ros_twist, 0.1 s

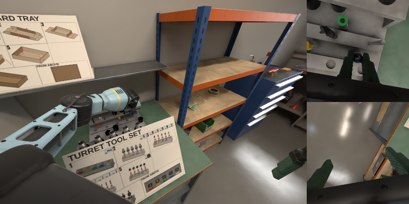R 319 -280 303, 0 1 -100, 17 99 1, 110. L 650 398 47, 26 26 -93, 72 -70 1, 18. Base. Camera 116 30 604, 76 28 -58, 34 -94 0

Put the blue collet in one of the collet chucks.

right_twist: {linear: {x: 0.000, y: 0.000, z: 0.000}, angular: {x: 0.00, y: 0.00, z: 0.00}}
right_gripper: {position: 0.110}
left_twist: {linear: {x: -0.003, y: -0.004, z: 0.101}, angular: {x: 0.00, y: 0.00, z: 0.00}}
left_gripper: {position: 0.000}
cmd_vel: {linear: {x: 0.000, y: 0.000}, angular: {z: 0.00}}
